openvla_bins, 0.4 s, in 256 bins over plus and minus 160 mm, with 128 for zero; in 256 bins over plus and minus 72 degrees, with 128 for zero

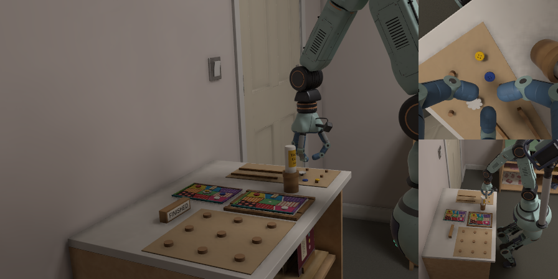R 303 63 1369, 7 98 21, -100 6 4, 23, tips 0 -20 133, 17 9 132, -17 10 133. Base. Camera 1253, -7 -97 -22

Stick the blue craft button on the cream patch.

125 152 140 128 127 128 42 128 128 128 128 128 128 128 128 128 128 128 128
